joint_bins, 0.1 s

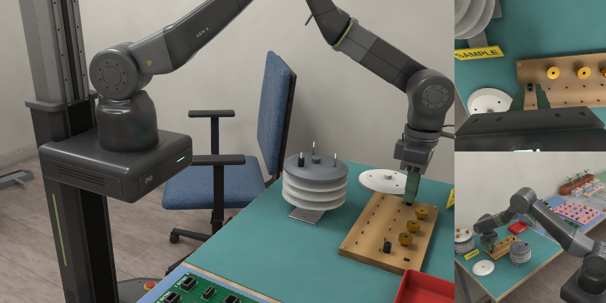R joints -18 66 54 0 60 21, 709 142 42, 0 0 -100, -6 -100 0, 22. Torso joints 509. Base. Camera 745 -754 480, -44 81 -39, 88 47 0

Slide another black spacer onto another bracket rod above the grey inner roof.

128 128 128 128 128 128 51 128 128 128 128
